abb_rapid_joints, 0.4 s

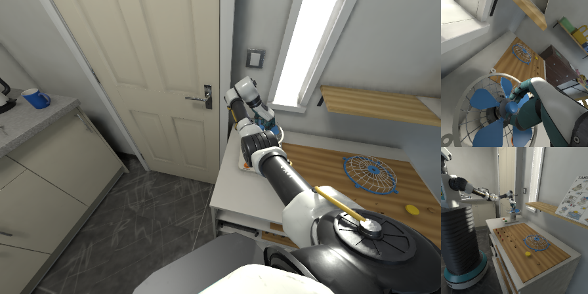R joints 59 17 37 -26 -111 110, 521 -495 188, 0 0 -100, -67 -74 0, 29, tips 15 25 124, 24 69 125, 6 68 125, -10 40 63, -22 40 56. Torso joints 385. Base. Head -26 47. Camera 73 -40 705, 60 -30 -74, -44 -90 1
MoveAbsJ [58.6,17.1,36.6,-25.6,-110.8,110.3], vmax, fine, tool0;
g_MoveTo 28.8;
Set_thumb [14.6,24.7,124.3];
Set_index [23.8,68.7,125.1];
Set_middle [6.4,68.4,125.2];
Set_ring [-10.1,40.4,63.0];
Set_little [-21.6,39.9,56.3];
Set_torso [384.5];
Set_base [0.0,0.0,0.0];
Set_head [-26.1,47.1];

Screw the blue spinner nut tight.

MoveAbsJ [42.8,19.1,65.1,-23.5,-104.5,79.4], vmax, fine, tool0;
g_MoveTo 28.2;
Set_thumb [14.9,25.0,124.3];
Set_index [23.8,68.8,125.1];
Set_middle [6.4,68.6,125.2];
Set_ring [-10.1,40.4,65.0];
Set_little [-22.0,40.2,58.7];
Set_base [0.0,0.1,0.0];
